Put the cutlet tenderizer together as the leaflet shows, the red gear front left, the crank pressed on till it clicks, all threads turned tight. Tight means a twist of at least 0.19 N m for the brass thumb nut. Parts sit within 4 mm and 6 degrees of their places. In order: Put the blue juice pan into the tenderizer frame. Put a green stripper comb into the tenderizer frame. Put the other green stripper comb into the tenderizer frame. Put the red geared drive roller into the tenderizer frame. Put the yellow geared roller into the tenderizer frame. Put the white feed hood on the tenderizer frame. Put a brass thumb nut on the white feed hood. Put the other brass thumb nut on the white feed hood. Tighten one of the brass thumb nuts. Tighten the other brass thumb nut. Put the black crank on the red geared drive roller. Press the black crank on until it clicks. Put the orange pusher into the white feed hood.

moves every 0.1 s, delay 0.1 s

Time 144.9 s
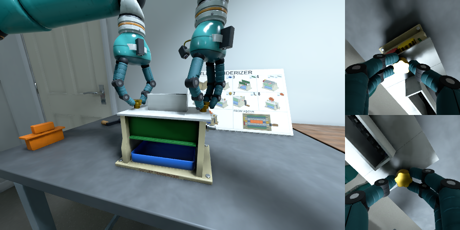C514 R521507314499600500580500559016t500483645i512518647m488514645e570448257 L479508326499600499580501560016t500517645i512486646m488482646e408465312 E529514

R500499500500520500500t500500499i500500501m500499500 L501499499500521500500t500501500i500499500m500501500
R501499500500495500500t500498500i500501500m500501500 L500499499500495500500t500502500i500498500m500498500
R501499500500468500500t500498500i500503500m500503500e500501500 L499499499500467500500t500503500i500497500m500497500
R501500500500450500500t500498500i500503499m500504500 L499500500500450500500t500503500i500497500m500497500
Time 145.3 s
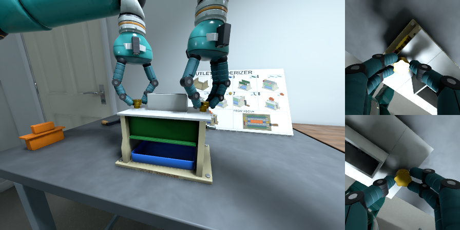C514 R521507314499600501588500547020t500480645i512519647m488515646e570447257 L479508326499600500588501548020t500519645i512484646m488480647e408465313 E529514

R501500500500445500500 L499500500501445500500m500498500
R502501500500445500500i500501500m500503500e502507501 L499500500501445500500i500497500m500500499
R501500501501445501500t500499500m500503500 L499500499500445500500t500501500m500501500
R501500501500446501500t500504500i500496500m500497501 L498500499500446500500t500495500i500503501m500505500
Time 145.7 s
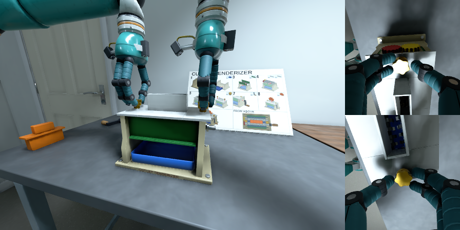C514 R522507314500600500527500596025t500479645i512522646m488519646e570450257 L479508326499600500526500596025t500522645i512481646m488478646e407464312 E529514

R501501501500449500500i500495500m500497501e500505502 L499500499500449500500t500495500i500503501
R500500501501461500500i500495500 L500499499501461500500t500495500i500504500m500505500
R500499500500480500500i500498499 L499500499500480500500t500498499i500501499m500502499
R500499500500506500500t500507497i500494498m500495498 L500500500500506500500t500492497i500505498m500506498
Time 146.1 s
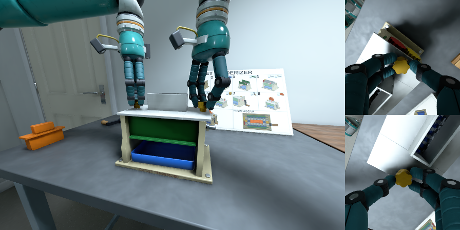C514 R522507315499600500464499593020t500482645i512520647m488516647e571452258 L478508325499600500463499593019t500519646i512484646m488481647e407462312 E529514

R500500499500533500500t500512495i500489496m500491496 L500500501500533500500t500489495i500507497m500509496
R500500499500549500500t500509496i500491497m500494497e499492499 L501500501500549500500t500491496i500505498m500508497
R499499499499554499500t500510497i500490497m500495499 L501500501499554500500t500490496i500506498m500508497
R499499499499555499500 L501499500499555500500m500509497e502501501
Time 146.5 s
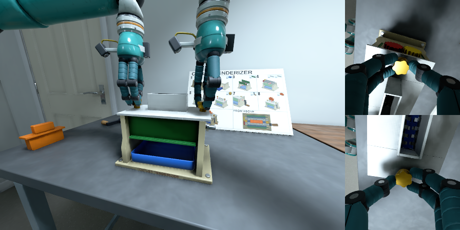C514 R522507315499600500513500599016t500483644i512519646m488513645e571451258 L478508326499600500512500599017t500517645i512485645m488482646e407463312 E529514

R498499499500556500500 L502499500500556500500t500488496i500507498m500510497
R499499500500554500500t500512496i500489497m500495498 L502499500500554500500t500486494i500508497m500511496
R499500500500551500500t500510496i500491497m500496498e497492499 L502499500500551500500m500512496
R499500500500539499500t500505498i500495498m500498499 L501500500500539500500t500493497i500504498m500506498
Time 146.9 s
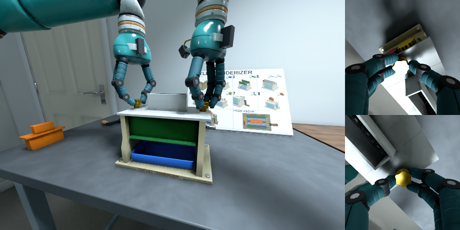C514 R521507314499600500580501560016t500483645i512518647m488513646e570448257 L479508326499600500580501560016t500517645i512485645m488482646e408465313 E529514

R500499500500520500500t500500499i500501500m500500501 L500499499500520500500t500501500i500500501m500501500
R500500501500494500500t500499500i500502500m500502500 L500499499500494500500t500502500i500498500m500498500
R501500501500467500500t500498500i500503500m500503500 L500500500500467500500t500502500i500497500m500497500
R501500500500451500500t500497500i500503500m500504500 L499500500500451500500t500502500m500497500
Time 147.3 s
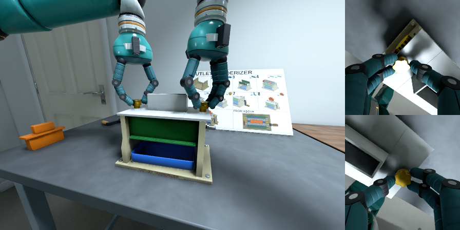C514 R521507314500600500588500548020t500481645i512520647m488515646e569447257 L479508326499600500588501548020t500519645i512484646m488480647e408465313 E529514

R502500500500446501500i500502500e503505501 L498500500500446500500i500498500
R502500500500445501500i500500499 L498500500501445500500i500498500m500500499e497493498
R501500501501445500500t500499500i500499500m500503500 L499500499501444500500t500501500i500497500m500501500
R500500501501446500500t500504500i500495500m500497500 L499499499500446500500t500496500i500503501m500504500
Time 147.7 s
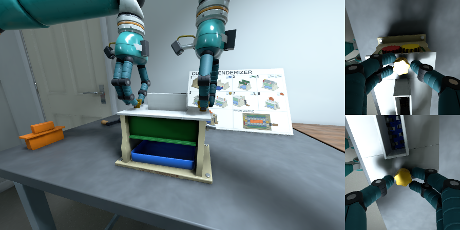C514 R522506314499600500527500596025t500478645i512522646m488518646e571449258 L478508326499600500526500597024t500521645i512481646m488479646e407463312 E529514

R501500501500449500500i500496500 L499500499500449499500i500503501
R501500501500461501500t500505500i500495500e500503500 L499500499500461500500m500504500
R500500500500480500500t500502500i500498500m500499500 L500500499500480500500m500502500
R500500499500506500500t500507497i500493498m500496498 L501500500500506500500t500493497i500505498m500506498
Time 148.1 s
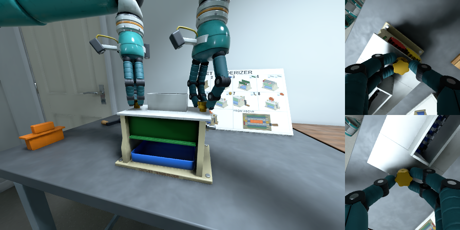C514 R522507315499600500464499593019t500482646i512520647m488516646e571452258 L478508325499600500463500593020t500519645i512483647m488481647e407462311 E529514

R500501499500533500500t500513494i500488495m500491496 L500501500500533500500t500486494i500509496m500511496
R499500499500549500500t500514494i500487495m500490496 L501500501500550500500t500490496i500506497m500508497
R499499499500554499500t500509497i500490497m500494499e499492499 L501500501500555500500t500490497i500506498m500508498
R498499499499555500500 L501499501500555500500t500489496i500506498m500509497
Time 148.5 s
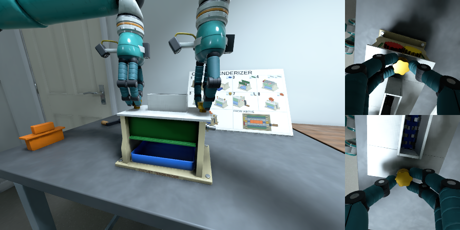C514 R522507314499600500513500599016t500483645i512518646m488513645e571452258 L478508325499600500513500599017t500517645i512485645m488482646e407463312 E529514

R498499499499556500500t500510496i500490497 L501499500500555500500t500487496i500508498m500510497
R498500500500554500500e497491498 L502500500500554501500t500486494i500509497m500511496
R498500500500551499500t500512495i500489496m500493497 L502500500500551501500t500488495i500508498m500510497
R499500500500539499500t500506498i500494498m500497499 L501500500500539500500t500494498i500504499m500505499
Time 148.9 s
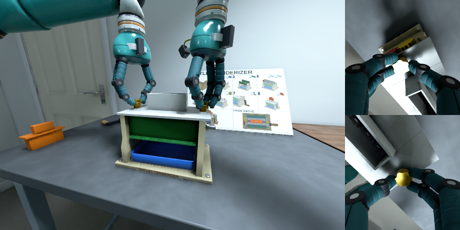C514 R521507314499600500580500559016t500483645i512518646m488513646e570448257 L479508326499600500580501560016t500517645i512485646m488482646e408465312 E529514

R500500501500520500500t500499500i500500501m500501500 L500500500499520500500t500501500i500500499m500501500
R500500501500494500500t500498500i500502500m500502500 L500500499500494500500t500502500i500499500m500499500
R501500500500467501500t500498500i500503500m500503500 L499500500500467500500t500503500i500497500m500497500
R501500500500451501500t500498500i500504500m500503500e503505501 L499500500500451500500i500497500e497493498
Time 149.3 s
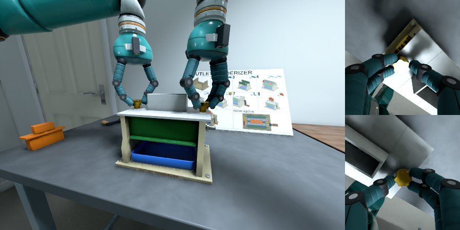C514 R521507314500600500588500548020t500481645i512520647m488515646e569447257 L479508326499600500588501548020t500519645i512484646m488481647e408466313 E529514

R502500500500446500500t500498500i500502500 L499500500500445500500
R502500500501445500500i500500499m500502500 L498499499501445500500t500501500i500497500
R501500501501444501500t500499500i500499500m500504500e502506501 L498500499501445500500t500501500
R501500501500446500500t500504500i500495500m500497501 L499500499500446500500t500496500i500504501m500505500
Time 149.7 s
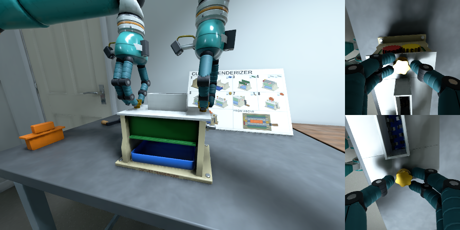C514 R522507314499600501527500596024t500479645i512522646m488518646e571450258 L478508325499600500526500597024t500521645i512481646m488479647e407463312 E529514

R500500501500449500500 L500500499500449499500i500504500
R500501501500461500500t500504500i500498500 L499500499500461500500t500496500i500504500m500505500
R501500501500480500500t500502499i500497499m500499499 L499500499500480500500t500498499m500502499
R500500500500506500500t500508497i500493497m500495497 L500500500500506500500t500492497i500505498m500507497
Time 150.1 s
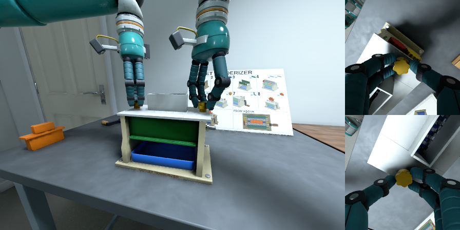C514 R522507315500600500463500593019t500482645i512520647m488516647e571453258 L478508325499600500463500593019t500519646i512484646m488481647e407462312 E529514

R500500499500533500500t500510496i500490497m500494497e500493499 L500500501500533500500t500486494i500509496m500511495
R499499499500550500500 L501500501500550500500t500485494i500510496m500512496
R499499499500555500500t500510496m500494498 L501500501500555500500t500485494m500513496
R499499499500543500500t500511496i500490497 L501499501500543500500
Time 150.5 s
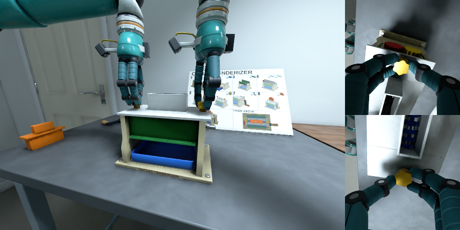C514 R522507315499600500513500599016t500483645i512518646m488514645e571451258 L478508325499600500513500599016t500517645i512486645m488483646e407463312 E529514

R499499499500521500500t500512495i500489496m500494498 L501499500500521500500
Rt500511496i500490497m500495499 Lt500488495i500506498m500511496
Rt500510496i500491497m500496499 Lt500491497i500505499m500509497
R500499500500500500500 L500499500500500500500
hold
Lt500490496
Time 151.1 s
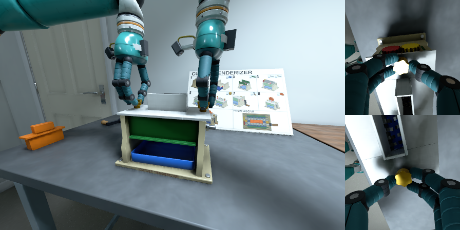C514 R522507314499600501541500591016t500483645i512519647m488514646e571450257 L479508326499600500541501591016t500517645i512486646m488482646e407464312 E529514

R499499500500512500500 L501500500500512500500
R499499500499534500500e496493499 L501500500500534500500
R498500500499548500500 L502500500500548500500
R498499500500550499500 L502500500500550500500
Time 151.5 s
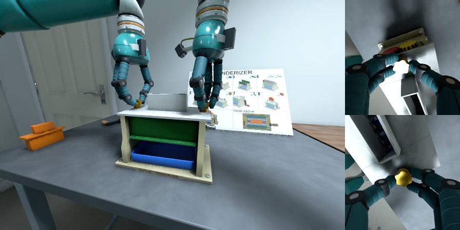C514 R521507314499600500568500573016t500483645i512518647m488514646e570449257 L479508326499600500568501574016t500517645i512486646m488482647e407465312 E529514

R499499501500539500500t500505498i500495498m500498499 L501500500500539500500t500495498i500503499m500505498
R500499501500520500500t500499500i500499500m500499500 L501500500500520500500t500501500i500501500m500501500
R501499501500495500500t500498500i500501500m500501500 L500500499500494500500t500502500i500498500m500499500
R501500500500467500500t500498500i500503500m500503500e501501500 L499500500500467500500t500503500i500497500m500497500e499494499
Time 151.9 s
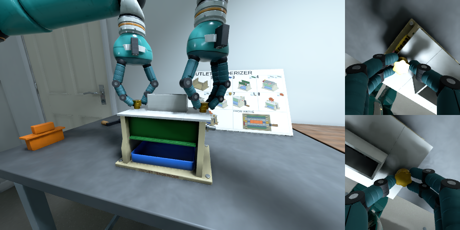C514 R521507314500600500593500538019t500481645i512519647m488514646e570448257 L479508326499600500592501538018t500518645i512485646m488481647e408466313 E529514

R501501500500450500500t500498500i500504500m500504500 L499500500500451500500t500503500i500496500m500497500
R502500500501445501500 L499500500500446500500
R502500500500445501500i500501500m500503500 L499500499500445500500
R502500501500445500500t500499500m500503500e501504501 L499500499500444500500i500498500
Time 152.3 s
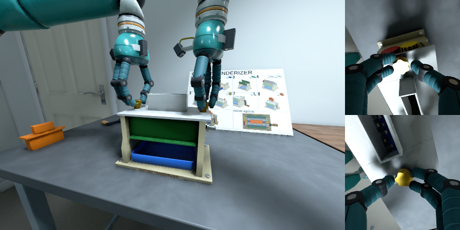C514 R522507314499600501546500589024t500479645i512523647m488518646e571450257 L479508326499600500545501589025t500522645i512481646m488478647e407464312 E529514

R500501501500446500500t500504501i500495500m500496501 L499500499500446500500t500496500i500504500m500506499
R500500501501449500500m500496501 L498499499501449500500
R501500501501462500500t500505500i500495500m500496500 L499499499501461500500t500496500m500505500
R501499500500480500500t500502499i500499499m500499499 L500500499500480500500i500501500m500502500
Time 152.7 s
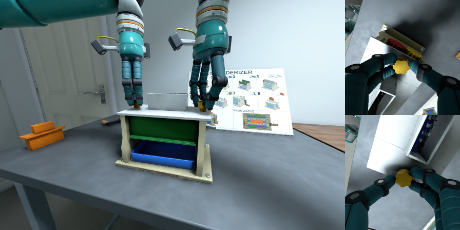C514 R522507315500600501471499596020t500481646i512520647m488516647e571452258 L478507325499600500471499596020t500519645i512484646m488481647e407463312 E529514

R500500500499506500500t500507497i500494498m500495498 L500500500499506500500t500493497i500504498m500507497
R499500499499533500500t500512495i500489496m500491497e499494498 L500500501499533500500t500490496i500506498m500509497
R499500499500549500500t500516493i500486495m500488496 L501500501500550500500m500508497
R499499499500555500500m500490496 L501500501500555500500t500490496i500507498m500509497
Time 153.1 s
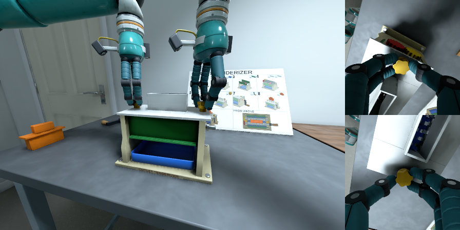C514 R522507315500600500493500600016t500483645i512519647m488513646e571452258 L478508325499600499492500600017t500518645i512486646m488482646e407463312 E529514

R498499499500555500500t500514495m500493498 L501500501500555500500t500488496i500508498m500511497e501501501
R498499500500555499500t500515493i500486495m500493497e497491499 L502500501500555500500t500486495i500508497m500512496
R498499500500554499500 L502500500500554500500t500485494i500510496m500513495
R498499501500551500500t500513495i500488496m500494498 L502500500500551500500
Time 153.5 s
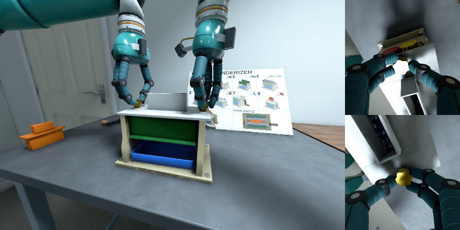C514 R522507314500600500568500574015t500483645i512519646m488512646e571449257 L479508326499600500567501574016t500517645i512486646m488483646e407464312 E529514

R499499501500539500500t500507498i500494498m500497499 L501500500500539500500t500493497i500505498m500507498
R500499501500521500500t500499500i500499500m500499500 L501500500500520500500t500501500i500500501m500500501
R500499501500495500500t500499500i500502500m500501500e499498499 L500500500500494500500t500502500i500498500m500498500
R501500501500467500500t500498500i500503500m500503500e500501500 L500500500500467500500t500502500i500497500m500497500
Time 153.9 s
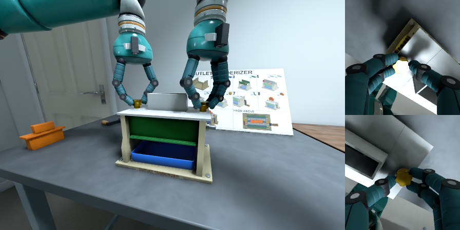C514 R521507314500600500593500537018t500482646i512519647m488513646e570447257 L479508326499600500592501538018t500518645i512485646m488481647e408465313 E529514

R501500501500450500500t500497500i500504500m500504500 L499500500500451500500t500503500i500496500m500497500
R502501501500445501500i500503500 L499500500500446500500m500498500
R502500501500445501500i500499500m500502500e503506500 L498500500500445500500t500501500
R501500500501445500500i500499500m500504500 L498500499500444500500t500501500i500497500
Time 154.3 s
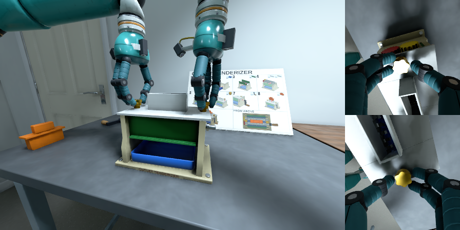C514 R522507315499600500546500589024t500479646i512523647m488517646e570450258 L479508326499600500545501589024t500521645i512481646m488479647e408464312 E529514

R501500500501446500500t500505500i500495500m500498501 L499500498501446500500t500496500i500504500m500506499
R501501501500449500500i500495500 L499500499501449500500
R501500501500461500500t500505500i500495500m500496500e499502501 L500500500500461500500t500496500m500505500
R500500500500480500500t500503499i500497499m500498499 L500500500500480500500t500498499i500501499m500502499
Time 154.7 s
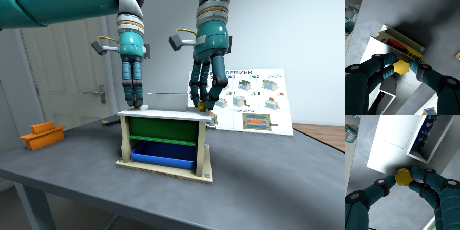C514 R522507315500600500472500596019t500482646i512520647m488516647e571452258 L478508325499600500471500596020t500519645i512484647m488481647e407463312 E529514

R500499500500506500500t500508496i500493497m500495497 L500500500500506500500t500493497i500505498m500508497
R499500499500533500500t500510495i500491496m500494497 L500500500500533500500t500490496i500507497m500510496
R499499499500549500500 L501499501500550500500i500506498m500509497e500500500
R499499499500555500500 L501499501500555500500i500506498m500509497
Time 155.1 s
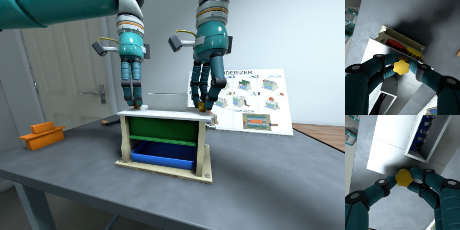C514 R522507315500600500493500600016t500483645i512519646m488514645e571452258 L478508325499600500492500600017t500518645i512486646m488482646e407463312 E529514

R499499499499556500500e498491499 L501499501499555500500
R499499500499555500500 L501499501499555500500
R499499500500554499500t500510496i500492497 L502499500500554500500
R497499501500551499500m500497499 L502500499500551500500
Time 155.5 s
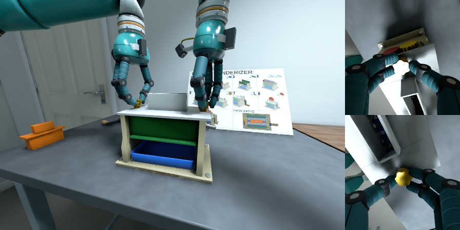C514 R522507314500600500567500574015t500483645i512519646m488512645e571449257 L479508326499600499567501574016t500518645i512486646m488483646e407464312 E529514

R498499502500539500500t500505498i500496499m500499500e496494499 L501500500500539500500t500495499i500503499m500504499
R500500501500521500500t500499500i500499500m500501500 L500500501500521500500t500501500i500501500m500499500
R501500500500495500500t500498500i500501500m500501500 L500500501500495500500t500502500i500499500m500497500
R501501501500467501500t500498500i500503500m500502500 L499501501500467500500t500502500i500498500m500497500
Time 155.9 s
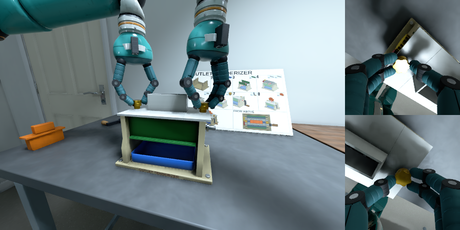C514 R521507314500600500593500537018t500481645i512519646m488514645e569447257 L479508326499600500593501538019t500519645i512484646m488482646e408466313 E529514

R501501501500450501500t500498500i500503500m500503500 L499500501500450500500t500502500m500497500
R502500500501445500500e502505501 L499500500500445500500t500501500
R501499500501445500500i500499500 L499500499501445500500t500501500i500497500m500499500
R501500501500445500500t500499500i500499500m500503500 L498500498501445500500
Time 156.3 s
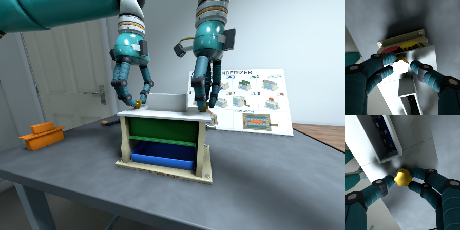C514 R522507314500600501545500589023t500479645i512522646m488517645e570450257 L479508326499600500545501589024t500521645i512482646m488479646e408465312 E529514

R501502501500446500500t500504500i500496500m500498501e501505502 L499500499500447500500t500496500i500504500m500505500e498494498
R501500501501449501500i500496500 L499500499500449500500i500504500
R501499501500462501500i500496500 L499499499500461500500t500496500i500504500
R500499500500480500500i500498500m500499500 L500499499500480500500t500498499i500501499m500502499
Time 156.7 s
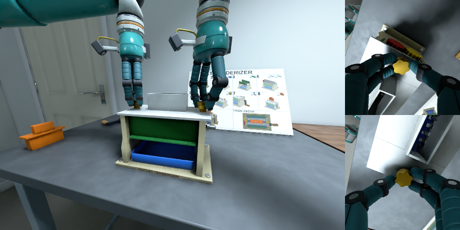C514 R522507315499600501472499596020t500482645i512520647m488516646e571452258 L478508325499600500471500596020t500519645i512484646m488481647e407462312 E529514

R499500499500505499500t500507497i500493498m500496498 L500500500500506500500t500492497i500505498m500506498
R500500499500533500500t500513495i500489496m500492497 L501500501500533500500t500487495i500509497m500511496
R499500499500550500500t500512495m500492497e499493498 L501500501500550500500t500490496i500506498m500508497
R499500499499555500500t500510496i500491497m500493498 L501500501499555500500t500490496i500507498m500508497
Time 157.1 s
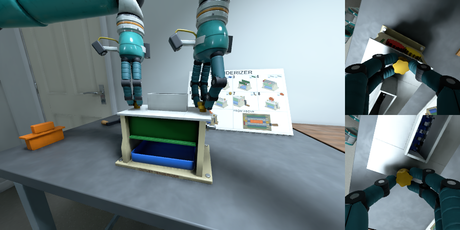C514 R522507315499600500493499600016t500483645i512518646m488514645e571452258 L478508325499600500492500600016t500517645i512485646m488483646e407463312 E529514

R499499499499555499500t500510496i500491497 L501500501499555500500t500489496
R497500500500555500500t500512495i500489496e498493499 L502500500500555500500t500488495i500508497m500510496
R497500500500554500500t500514495i500487496 L501500500500554500500t500489496i500508498m500508498
R498500500500552500500t500515494m500493497 L501500500500552500500t500488495i500509497m500509497
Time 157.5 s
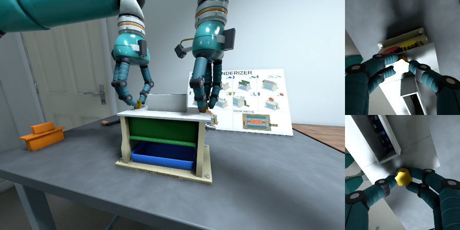C514 R522507314500600500567500574015t500483645i512519646m488512645e570450257 L479508326499600500567501574016t500517645i512485646m488483646e408465312 E529514

R498500502500540500500t500507497i500493498m500497499 L501500500500540500500t500493498i500505499m500505499
R499500502500521500500t500499500i500499500m500502501 L500500501500520500500t500499500i500501500m500499500
Rt500498500i500501500m500503501 L500500501500507500500t500501500i500499499m500498500
R500500501500501500500t500497500i500503500m500503500 Lt500503500i500498500m500497500
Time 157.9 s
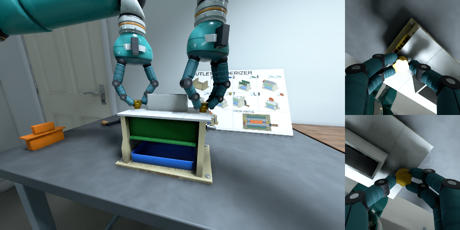C514 R521507314499600500593500536017t500482645i512520647m488512645e570448257 L479508326499600500593501537018t500518645i512484647m488482646e408466313 E529514

Rt500497500i500503500m500504500 Li500498499m500498499
Lm500498500
Rt500499500i500499500 L500500500i500499500m500499500
Li500499500
Lt500501500i500497500
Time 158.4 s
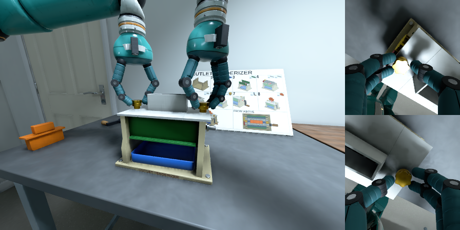C514 R521507314499600500593500536023t500479645i512521647m488516646e570448257 L479508326499600500593501536023t500521645i512481646m488479646e408466313 E529514

Ri500500499m500504500 L500501500t500502500
Rt500499500i500501500m500504501
Rm500504501 Li500498501m500499501
hold
Rt500499500m500502500
R500500500500497500500 L500500500500496500500
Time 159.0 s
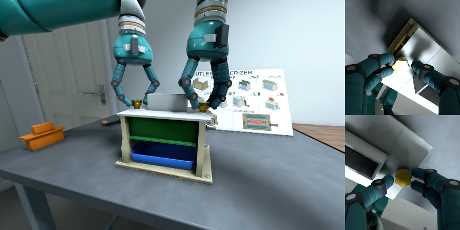C514 R521507314499600500593500536026t500478645i512522646m488521646e570448257 L479508326499600500593501536027t500523645i512478647m488478647e408466313 E529514

R501500500500478500500m500501500e501499500 L499500500500477500500
R501500500500457500500 L499500500500457500500e498494499
R502500500500447500500 L499500500500447500500
R501499500501446501500t500502500i500498500m500498500 L499499500501446500500i500501500m500501500
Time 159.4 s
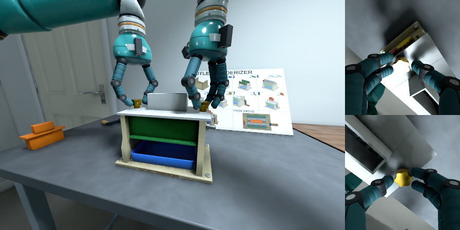C514 R521507314500600500577500563027t500477645i512522646m488522646e570448257 L479508326499600500577501564028t500523645i512478647m488478647e408465313 E529514

R501501500500453501500t500505499i500496499m500496499 L499500499500453500500t500495499i500504499m500504499
R501500501500463500500t500502500i500497500m500497500e500502500 L499500499500463500500t500497500i500504500m500504500
R500500501500478500500t500504500i500501500m500496500 L499500500500479500500t500496500i500505500m500505500
Rt500503501i500501500m500497501 L499500500500492500500t500496500i500505500m500505500
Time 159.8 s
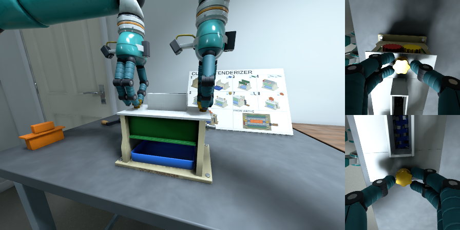C514 R522507314499600500520500598022t500480645i512520646m488519646e571451258 L479508325499600500519500598022t500520645i512480646m488481646e407463312 E529514

Rm500496500 Lt500496500i500505500m500500499
Rt500498500m500495500 Lt500501500i500505500m500499499
Rm500495500 Lt500497499i500502499m500504499
Rt500512495i500492497m500493497 Lt500483493i500512495m500516495
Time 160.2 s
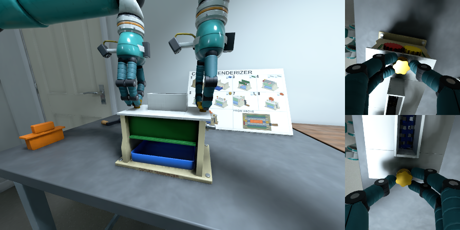C514 R522507315499600500513500599020t500481646i512521646m488515647e571451258 L478508325499600500512500599019t500519646i512485647m488481646e407463312 E529514

Rt500521492i500486495m500487494 Lt500472486i500520491m500524491
R500500500500502500500 L500500500500503500500i500520491
R500499500500512500500t500521491i500485495m500486494 L501499500500513500500
R499499500500524500500t500524488i500481493m500483492 L501499500500524500500t500470484i500521490m500525489
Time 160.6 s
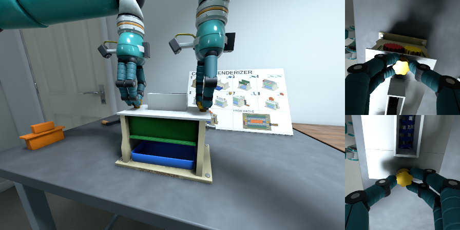C514 R522507314499600500516500599015t500484645i512519645m488513646e571451258 L478508325499600500515500599014t500517645i512487646m488483646e407463312 E529514

R499499500500528500500t500527485i500478491m500480490 L501499500500528500500t500467481i500523488m500528487
R499499500500527500500t500530482i500476489m500479489 L501500500500527500500t500464477i500526486m500531485
R497499501500524500500t500533479i500472487 L502500499500524499500i500524487
R497499502501520500500t500534478i500470486m500488494 L503499498500520499500i500517491m500532484
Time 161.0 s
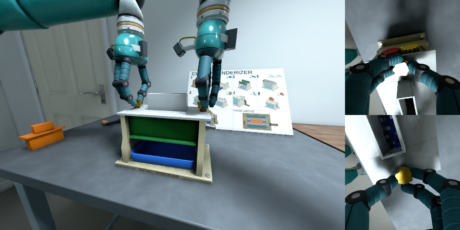C514 R522507314500600500551501586007t500486644i512520645m488500640e571450257 L478508326499600500551501586011t500516644i512493643m488482647e407464312 E529514

R498499503501512500500t500532479m500494497 L503499498500513500500t500466478m500533483
Ri500468485m500496499
hold
hold
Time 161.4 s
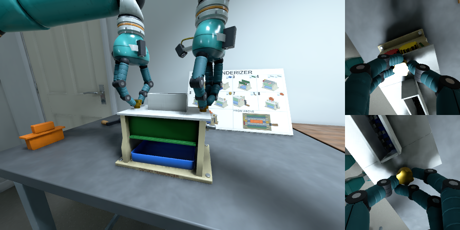C514 R522507313500600500562500578004t500487644i512521646m488495637e571450257 L478508326498600500562501579011t500516644i512493644m488482647e407464312 E529514

R499499504500524500500t500527484i500474490m500500501e495494500
R498499505500544500500t500519490i500482494m500502501e493492500
R498499506501540500500t500507497i500493498m500501500e494494500 Li500516492
R500500505501525500500t500499500i500500499
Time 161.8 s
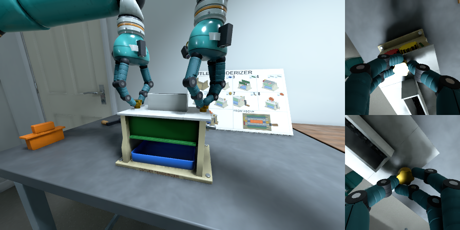C514 R521507314500600500587500550004t500487644i512521646m488495637e570448257 L478508326499600500562501579011t500516644i512493644m488482647e407464312 E529514

R501501505501513500500t500498500i500501500m500502501
Rt500498500i500503500m500504501
Rt500498500i500504500m500506502
Rt500498499
